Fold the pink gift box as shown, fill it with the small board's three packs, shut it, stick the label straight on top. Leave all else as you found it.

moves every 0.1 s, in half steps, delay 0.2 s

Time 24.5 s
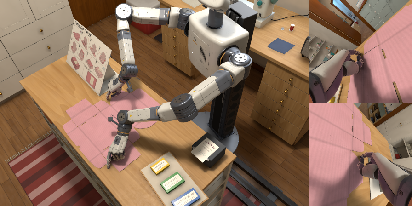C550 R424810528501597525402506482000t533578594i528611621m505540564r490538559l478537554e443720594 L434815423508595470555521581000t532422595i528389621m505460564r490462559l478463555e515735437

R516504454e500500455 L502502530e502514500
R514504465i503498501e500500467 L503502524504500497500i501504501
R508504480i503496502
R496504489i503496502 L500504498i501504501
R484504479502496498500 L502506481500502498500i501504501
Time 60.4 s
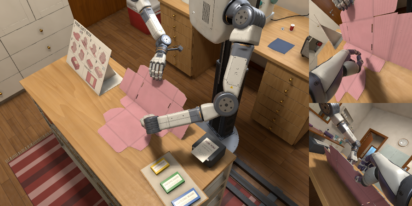C550 R488771519486573433486432428025t515527625i521566625m504567626r487567622l472569609e463708628 L477800455498600502524502403000t532422595i529390621m505460564r490462559l478463555e557730436

R521522516498500500500 L577468444520484506500
R526528517 L560474460515488505500
R529544525496500501500 L532486477509492502500
R533560532494500501500e516534489
R535574534494500499500e521544480 L496500501502500500500
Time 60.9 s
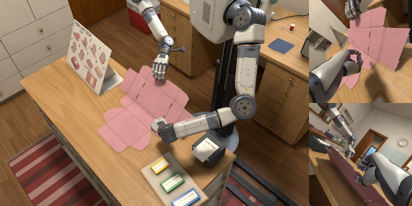C550 R492776522486572433486431429024t515527625i521566625m504567626r487567622l472569609e465710629 L490794447494599514533515407000t532422595i529390621m505460564r490462559l478463555e573728430

R534580530494500499500e524548475 L497500505500500498500
R531586525494500501500e529554472 L500500520497490496500
R527588521494500503500e532556467 L502502544493480493500
R517588515494500501500e534556463 L501502567490472492500
R510586510494500501500e535552461 L497500580488468490500
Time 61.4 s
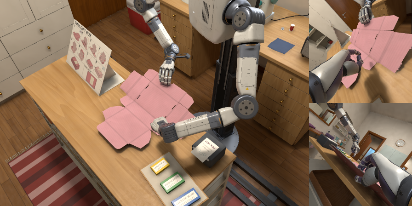C550 R500795529485568428487427433024t515527625i521566625m504567626r487567622l472569609e470721624 L490794449495599513538514409000t532422595i529390621m505460564r490462559l478463555e575728429

R503574506e532546463 L494500587488464490500
R501558504498502500500e527534470 L494500587488464488500
R500534502 L494500587488462488500
L496500586488462490500
L497502588488462490500
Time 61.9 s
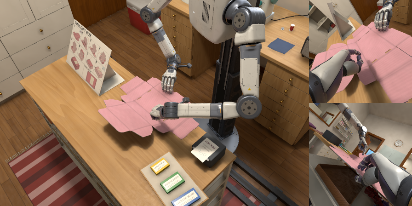C550 R502813531485565426487424436024t515527625i521566625m504567626r487567622l472569609e478733615 L490794469502600502563500422000t532422595i529390621m505460564r490462559l478463555e580731432

L496502584488464488500
L495502580488466488500
L494504574488468490500
L496510554491474494500
L499514535493480495500
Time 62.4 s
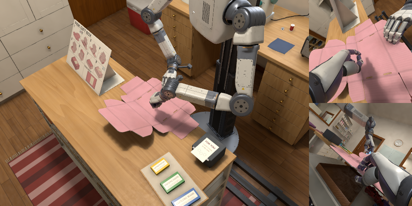C550 R502814531484565426487424436025t515527625i521566625m504567626r487567622l472569609e479734614 L489794489513599493583486446000t532422595i529390621m505460564r490462559l478463555e577740443

L499520518
L500522510
L501528506
L501530504
L500532502
